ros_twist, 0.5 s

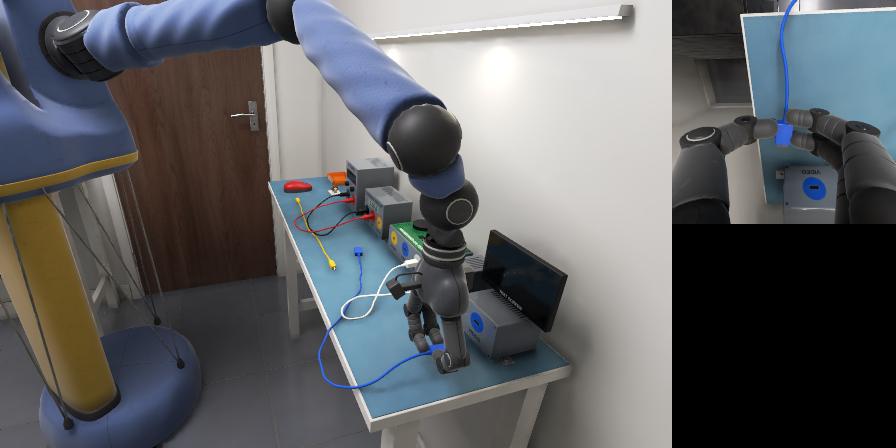R 7 -1176 44, -1 -4 -100, 72 70 -4, 10, tips 0 -18 158, 15 11 159, -15 18 160. Base. Camera -471 -1287 491, 77 48 -42, 53 -85 0

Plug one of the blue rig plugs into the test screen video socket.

twist: {linear: {x: 0.152, y: -0.021, z: -0.009}, angular: {x: 0.06, y: -0.01, z: 0.18}}
gripper: {position: 0.000}
thumb: {thumb_x: 0.000, thumb_y: 0.000, thumb_z: 0.000}
index: {index_x: 0.000, index_y: 0.000, index_z: 0.000}
middle: {middle_x: 0.000, middle_y: 0.000, middle_z: 0.000}
cmd_vel: {linear: {x: 0.000, y: 0.000}, angular: {z: 0.000}}
